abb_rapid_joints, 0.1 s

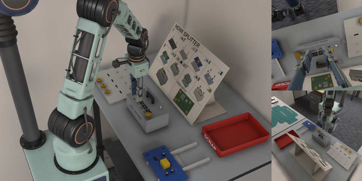R joints -24 20 12 118 -6 42 40, 371 240 1006, 0 1 -100, -1 100 1, 34. Torso joints 420. Base. Camera -137 -770 1970, 34 69 -64, 89 -45 0
MoveAbsJ [-24.1,20.2,12.5,118.0,-5.9,42.1,39.7], vmax, fine, tool0;
g_MoveTo 34.0;
Set_torso [420.5];
Set_base [0.0,0.0,0.0];

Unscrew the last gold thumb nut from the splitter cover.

MoveAbsJ [-18.4,18.2,11.2,121.2,-5.3,41.0,32.6], vmax, fine, tool0;
Set_base [-0.1,-0.1,0.0];
